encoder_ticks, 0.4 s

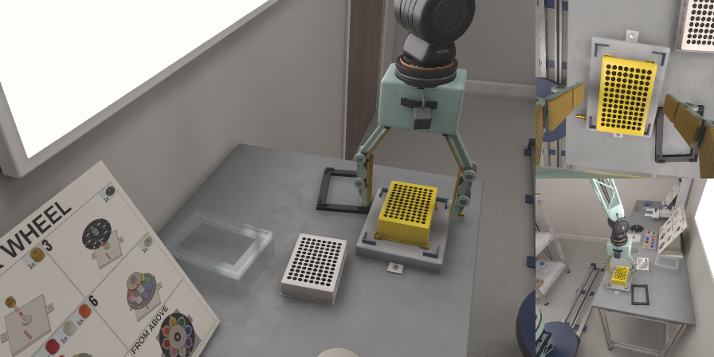R joints -37 40 121 0 18 127, 543 394 66, 0 0 -100, 100 1 0, 139. Torso joints 143. Camera 470 1150 601, 35 -76 -54, -92 -38 -5
1622,2508,3427,2050,2257,3493,139,143

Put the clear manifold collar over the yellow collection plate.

1622,2488,3414,2050,2289,3460,139,143
